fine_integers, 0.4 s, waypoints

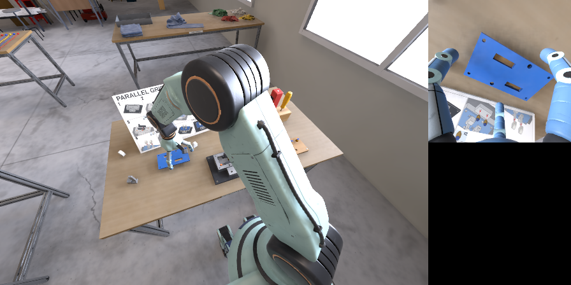R 448 244 52, 0 0 -100, 0 100 0, 134, tips 0 -75 147, 65 37 147, -65 38 147. Base. Camera 41 186 658, 55 -19 -81, -32 -95 0
44762,24428,5213,0,31394,50,13400,0,-7510,14658,6490,3713,14686,-6501,3767,14666,0,0,0

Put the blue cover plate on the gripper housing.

44748,24357,3008,16,31381,46,13426,0,-7532,14692,6486,3719,14695,-6504,3779,14659,-7,17,0
